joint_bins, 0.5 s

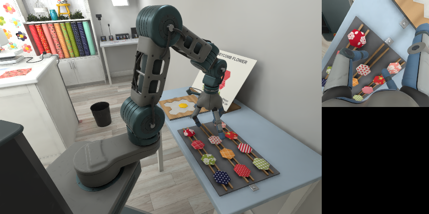R joints 46 -7 9 122 0 49 20, 427 -317 58, 1 -1 -100, 53 -85 1, 59, tips 0 -39 158, 124 0 138, 0 39 158, -124 0 138. Torso joints 542. Base. Camera -216 -325 526, 80 29 -52, 31 -95 -4

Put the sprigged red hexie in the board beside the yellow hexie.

151 135 127 139 127 118 101 95 128 128 128 128 128 128 128 128 128 128 128 128 128 128 128 128
